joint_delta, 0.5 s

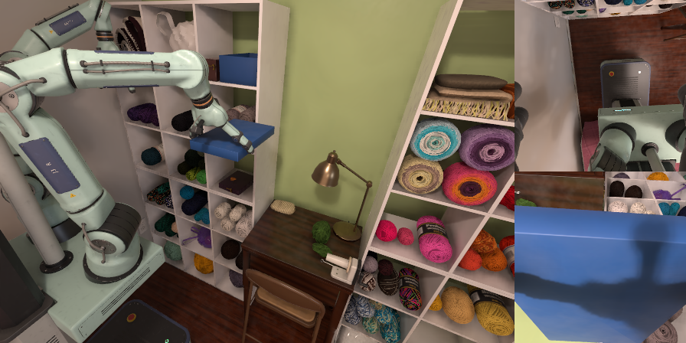R joints 63 -35 28 110 -5 79 -153, 396 -389 599, 47 -1 -88, 2 100 -1, 152, tips 0 -106 167, 15 107 165, -15 104 169. L joints -36 17 -18 53 -83 157 34, 490 224 708, 0 0 -100, 0 -100 0, 152, tips 0 92 177, 15 -91 178, -15 -91 178. Torso joints 592. Camera -235 -813 922, 79 36 -49, 44 -90 4

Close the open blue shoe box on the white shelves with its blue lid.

R512490577328425688541500t500513507i500492504m500484507 L500499501501502498503500
